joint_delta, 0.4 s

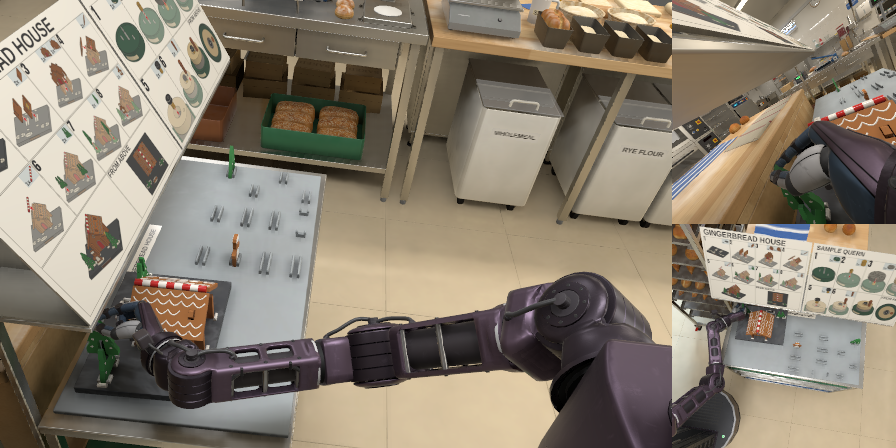R joints 37 22 -32 67 -40 -59 161, 691 -305 154, 97 -4 -26, -4 -100 1, 0, tips 13 31 104, 14 47 105, 6 38 52, -8 36 47, -18 35 43. Torso joints 738. Base. Camera 378 249 855, -3 -77 -63, -99 -5 11

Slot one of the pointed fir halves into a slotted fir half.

R490478517458459531528500t501510497i501491497m500500500r500500500l500500500 B500500500
